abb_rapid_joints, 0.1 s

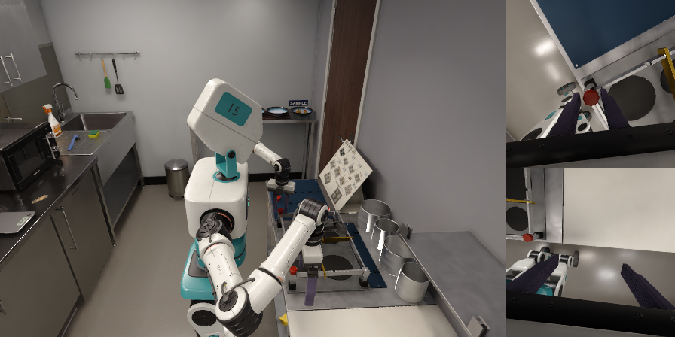R joints 114 74 -81 120 -67 113 -128, 330 -330 310, 0 0 -100, 0 -100 0, 128. L joints 77 81 -84 137 -96 87 130, 300 308 109, 0 0 -100, 96 -28 0, 41. Torso joints 400. Base. Camera 188 -986 1046, -2 88 -47, 100 2 -1
T_ROB_R: MoveAbsJ [113.5,73.8,-81.3,120.2,-67.1,112.9,-128.3], vmax, fine, tool0;
T_ROB_R: g_MoveTo 128.0;
T_ROB_L: MoveAbsJ [77.2,81.3,-84.1,137.2,-96.5,86.9,129.9], vmax, fine, tool0;
T_ROB_L: g_MoveTo 41.0;
Set_torso [400.2];
Set_base [0.0,0.0,0.0];

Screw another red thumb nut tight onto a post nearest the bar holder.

T_ROB_L: MoveAbsJ [77.0,81.2,-83.9,137.1,-96.4,87.0,133.4], vmax, fine, tool0;
T_ROB_L: g_MoveTo 1.0;
